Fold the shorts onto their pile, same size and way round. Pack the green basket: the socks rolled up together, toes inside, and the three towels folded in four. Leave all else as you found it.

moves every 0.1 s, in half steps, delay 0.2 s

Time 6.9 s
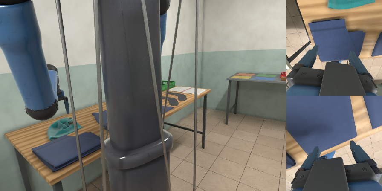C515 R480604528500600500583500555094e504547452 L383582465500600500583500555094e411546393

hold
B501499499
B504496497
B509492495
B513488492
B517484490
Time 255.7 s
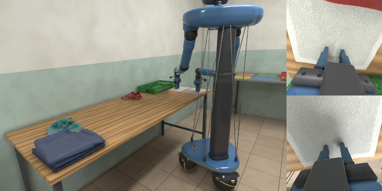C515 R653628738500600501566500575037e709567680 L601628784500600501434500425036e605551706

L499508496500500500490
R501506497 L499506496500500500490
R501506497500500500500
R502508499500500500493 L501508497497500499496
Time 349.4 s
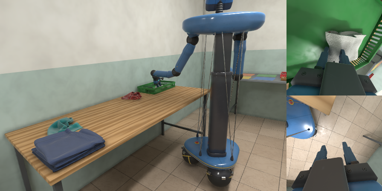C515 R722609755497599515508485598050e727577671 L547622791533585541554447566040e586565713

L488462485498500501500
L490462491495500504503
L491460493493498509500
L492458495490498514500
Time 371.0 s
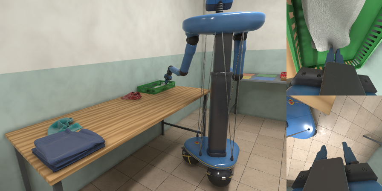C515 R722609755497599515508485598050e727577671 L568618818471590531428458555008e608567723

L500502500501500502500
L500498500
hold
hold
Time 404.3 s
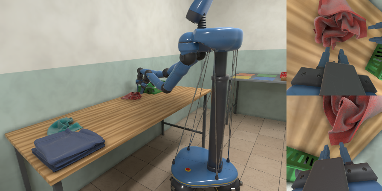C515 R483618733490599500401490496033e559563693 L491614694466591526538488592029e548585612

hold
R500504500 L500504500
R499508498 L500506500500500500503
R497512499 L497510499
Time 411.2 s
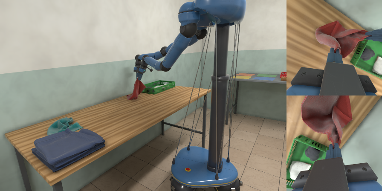C515 R480582732490599500401490495004e555508694 L486577696466591526538488592004e546536613

hold
hold
hold
hold
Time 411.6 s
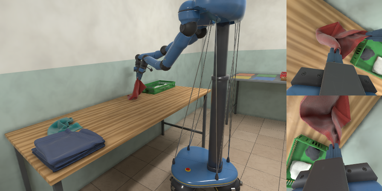C515 R480582732490599500401490495004e555507694 L486577696466591526538488592004e546536613

hold
hold
hold
hold
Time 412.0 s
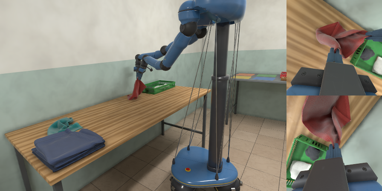C515 R480581732490599500401490495004e555507694 L486577696466591526538488592004e546536613

hold
hold
hold
hold
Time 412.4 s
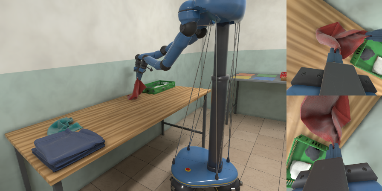C515 R480581732490599500401490495004e555507694 L486577696466591526538488592004e546536613

hold
hold
hold
hold
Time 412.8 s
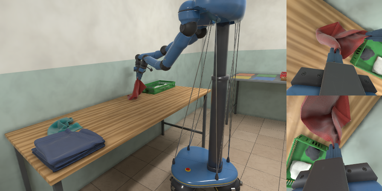C515 R480581732490599500401490495004e555507694 L486577696466591526538488592004e546536613

hold
hold
hold
hold
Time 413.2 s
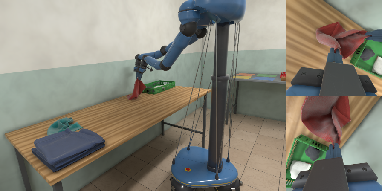C515 R480581732490599500401490495004e555507694 L486577696466591526538488592004e546536613

hold
hold
hold
R502496495500502500500 L500496494498504501500
R505492490499504503500 L500494487494508502500
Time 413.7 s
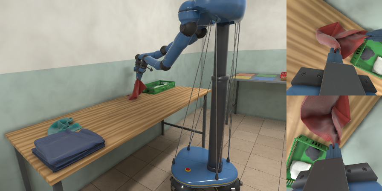C515 R480581732490599500401490495004e555507694 L486577696466591526538488592004e546536613

R507490485500504504500 L499490479493514503500
R509486479501506504500 L498486473491518505500
R512482474501508504500 L496484467488522507500
R515480471501508504500 L497484463485524506500
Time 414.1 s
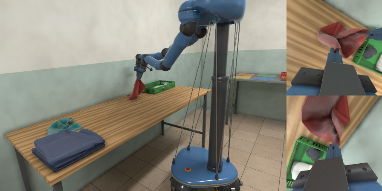C515 R481580730488599500401488497004e559518690 L486575693467591524545493589004e546538610

R516482473500508506500 L494482462485526506500
R516482473500510506500 L494484462485526506500
R515482471500510506500 L495486463483524506500
R513482472502508506500 L497484463484524508500
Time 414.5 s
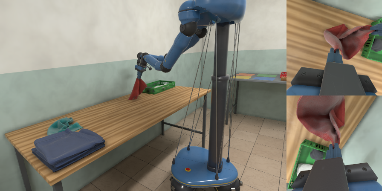C515 R484576724483599502401483503004e565529685 L485572685467592521561504579004e546540607

R514482474501508504500 L497484463485526506500
R514482474500510504500 L495486463485526506500
R513484472500510506500 L494486462485524506500
R515484471500508506500 L496486461485524506500
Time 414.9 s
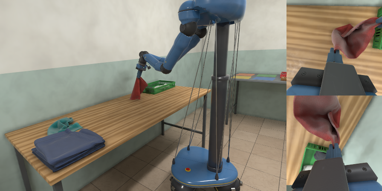C515 R487572718480598504402480509004e568534682 L484569678466592517573515566004e546542605

R515484471500508506500 L495486463485524506500
R516484473502508506500 L495488463485522506500
R514486474502510506500 L495488463485522506500
R513486472500510504500 L497488463486522503500
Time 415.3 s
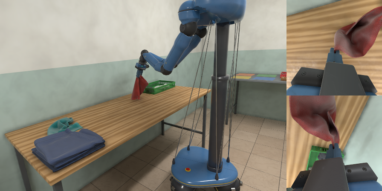C515 R490569712476597506404475515004e573540678 L483566669465593513583525549004e546544602

R513486472500508504500 L496488461486522503500
R513486472500508506500 L494488462485522506500
R515486471500508506500 L495488463485524506500
R516486473502508506500 L497490463487524505500
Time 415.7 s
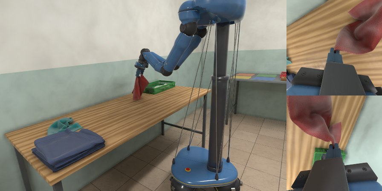C515 R494565705472596509407471522004e577544673 L482563660463593509590533529004e547546598

R514486474502510506500 L497490463485522506500
R513486472500510506500 L495490463485524506500
R513488472500508506500 L494490462485524506500
R516488473502508506500 L494490462485524506500
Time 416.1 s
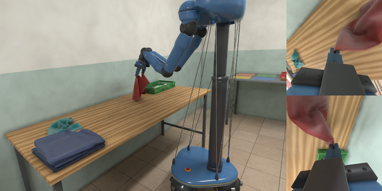C515 R497562699469594512410467527004e581548669 L481561652461592505592539508004e547548595

R516488473502510506500 L495490463485524506500
R513488472500510506500 L497492463485526506500
R513490472500508506500 L497492463486526507500
R514488474500508506500 L495490463486526507500
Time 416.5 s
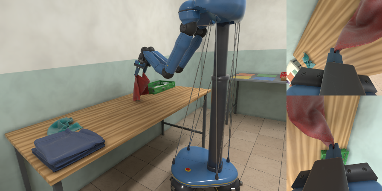C515 R500560694466593515413463532004e583550666 L480559644458591503590542489004e548550592

R516490473500510506500 L495492463485526506500
R513490472502510506500 L495492463485524506500
R512492476501508504500 L496494467487522505500
R510492481500506504500 L497494474489518504500
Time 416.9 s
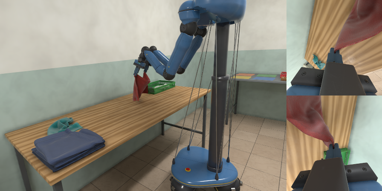C515 R503558687462591518417459538004e588553662 L479557635454589502582543464004e550553587

R506494487 L497496482491512503500
R504498492501502502500 L498498490494508502500
R503498497
hold
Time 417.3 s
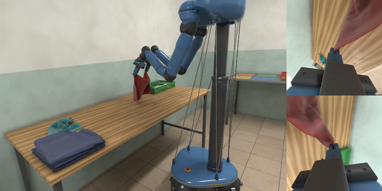C515 R505556683461590519420457541004e589553660 L478556630451587500576542451004e551554584

hold
hold
hold
L502498499
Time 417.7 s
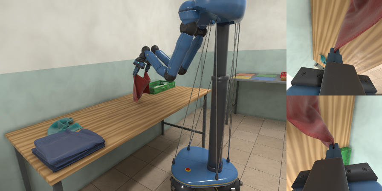C515 R505556683461590520420456541004e589554660 L478556630451587501575542450004e551554584

hold
L502498499
hold
hold
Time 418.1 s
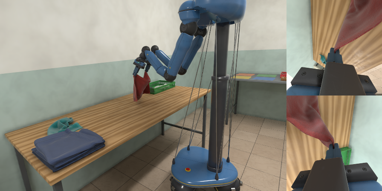C515 R505556683461590520420456541004e589554660 L478556630451587501575542450004e551554584

hold
hold
hold
hold
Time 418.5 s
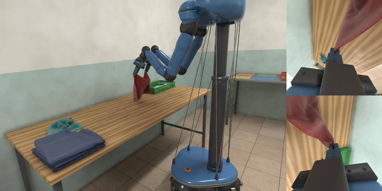C515 R505556683461590520420456541004e589554660 L478556630451587501575542450004e551554584

hold
hold
hold
hold
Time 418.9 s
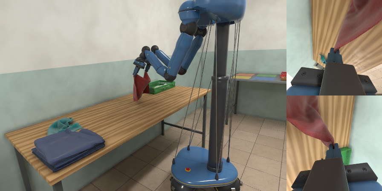C515 R505556683461590520420456541004e589554660 L478556630451587501575542450004e551554584

hold
hold
hold
hold
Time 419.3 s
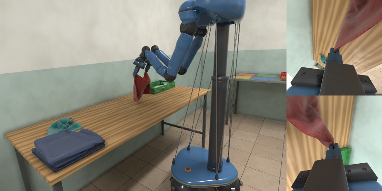C515 R505556683461590520420456541004e589554660 L478556630451587501575542450004e551554584

hold
hold
hold
hold
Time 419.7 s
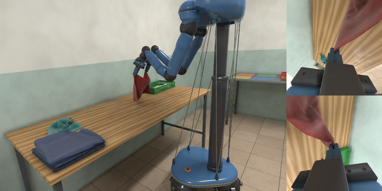C515 R505556683461590520420456541004e589554660 L478556630451587501575542450004e551554584

hold
hold
hold
hold
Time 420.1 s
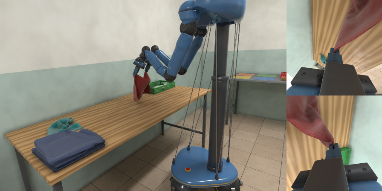C515 R505556683461590520420456541004e589554660 L478556630451587501575542450004e551554584

hold
hold
R503500503 L500498494
R507500508 L498498488502500499500
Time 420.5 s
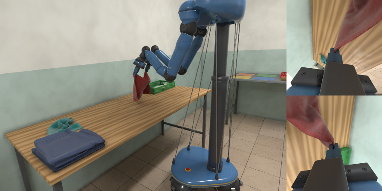C515 R505556683461590520420456541004e589554660 L478556630451587501575542450004e551554584

R512498515 L495500481504500499500
R516498520 L493500475504500499500
R518500525 L491500469506500498500
R521500528 L490500467506500498500
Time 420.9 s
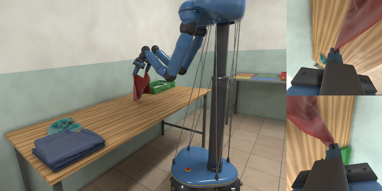C515 R506556685461590520420456541004e590554661 L477556627452588502576543450004e551554583

R521498528 L489498466506500498500
R521500527 L490498467505500496500
R519500523 L491500471505500496500
R516498520 L494500477506500498500
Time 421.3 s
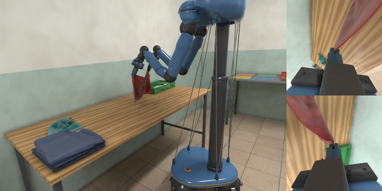C515 R511556692461590520420456541004e593555663 L475556619454588506577543452004e550555578

R510498515 L494498483
R505500509 L496498489
R503500503
hold
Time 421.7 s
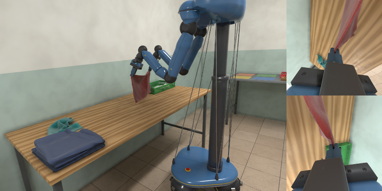C515 R514556695461590520420456541004e594555664 L473556615455589509577544454004e550556576

hold
hold
hold
hold
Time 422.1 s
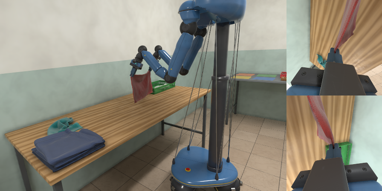C515 R514556696461590520420456541004e595555664 L473556614455589509577544454004e550556576

hold
hold
hold
hold
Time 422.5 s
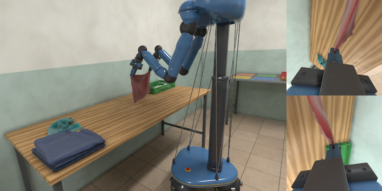C515 R514556696461590520420456541004e595555664 L473556614455589509577544454004e550556576

hold
hold
hold
hold
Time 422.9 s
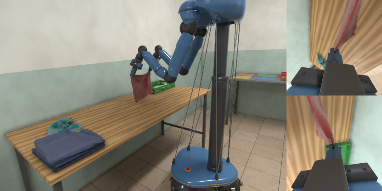C515 R514556696461590520420456541004e595555664 L473556614455589509577544454004e550556576

hold
hold
hold
hold
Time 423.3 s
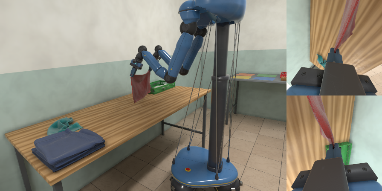C515 R514556696461590520420456541004e595555664 L473556614455589509577544454004e550556576

hold
hold
hold
hold
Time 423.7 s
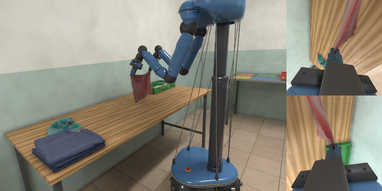C515 R514556696461590520420456541004e595555664 L473556614455589509577544454004e550556576

hold
hold
hold
hold
